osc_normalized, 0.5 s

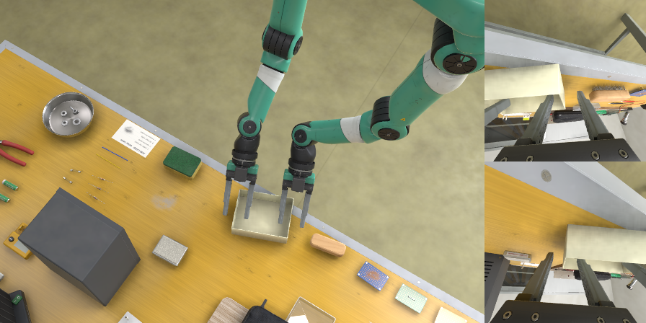R 365 -21 775, 63 45 -63, -58 81 0, 47. L 274 100 774, 59 43 -68, -58 81 0, 47. Base. Camera 750 398 2228, -31 -32 -90, -72 69 0

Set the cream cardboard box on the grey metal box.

[0.000, -0.005, -0.048, 0.000, 0.000, 0.000, 0.31, 0.001, 0.000, -0.051, 0.003, -0.004, 0.001, 0.30, 0.000, 0.000, 0.000]
